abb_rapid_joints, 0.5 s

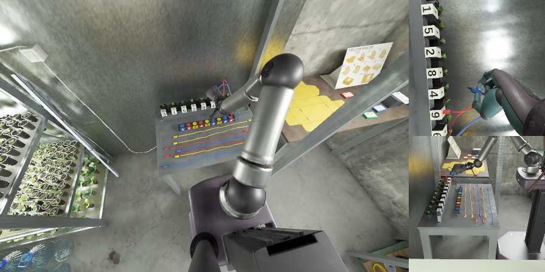R joints 30 50 25 106 -12 -41 -63, 682 -80 223, 65 -43 -62, 71 63 31, 0, tips 16 40 105, 19 62 107, 6 46 61, -10 44 55, -22 42 50. Torso joints 743. Base. Head -12 58. Camera 10 138 855, 52 -11 -85, -21 -98 0
MoveAbsJ [30.1,49.9,25.2,106.1,-11.8,-41.3,-63.3], vmax, fine, tool0;
g_MoveTo 0.0;
Set_thumb [16.3,39.8,105.3];
Set_index [19.0,61.9,107.5];
Set_middle [6.1,45.9,61.3];
Set_ring [-10.4,43.5,54.8];
Set_little [-22.0,42.0,50.2];
Set_torso [743.4];
Set_base [0.0,0.0,0.0];
Set_head [-12.4,58.0];

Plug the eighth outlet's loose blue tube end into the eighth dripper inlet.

MoveAbsJ [12.2,63.0,13.9,91.7,-7.7,-47.1,-85.9], vmax, fine, tool0;
Set_thumb [19.4,57.9,92.5];
Set_index [22.0,44.0,95.7];
Set_middle [6.1,45.4,61.7];
Set_ring [-10.5,43.7,54.9];
Set_little [-21.4,41.9,50.7];
Set_base [-0.1,0.0,0.0];
